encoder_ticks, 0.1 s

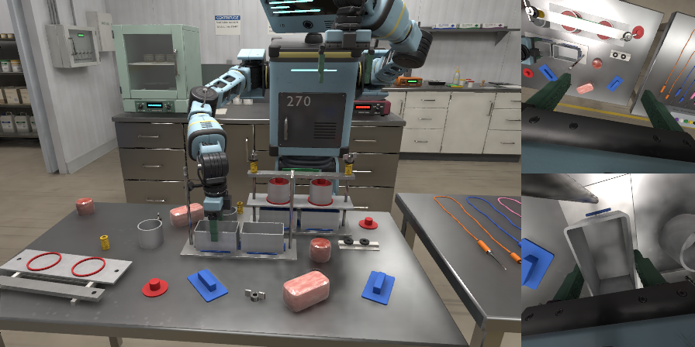R joints 87 28 -108 52 96 -65 114, 576 -295 64, 0 0 -100, -100 -1 0, 71. L joints 116 9 -72 64 97 -115 59, 495 56 503, 0 0 -100, 0 100 0, 110. Torso joints 511. Base. Camera 1467 -91 587, -93 -8 -35, -8 100 0
3039,2368,819,2643,3139,1312,3346,71,3366,2155,1224,2780,3151,742,2719,110,511,0,0,2048

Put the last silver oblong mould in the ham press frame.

3039,2368,819,2641,3139,1311,3345,82,3366,2155,1224,2780,3151,741,2719,110,511,0,0,2048
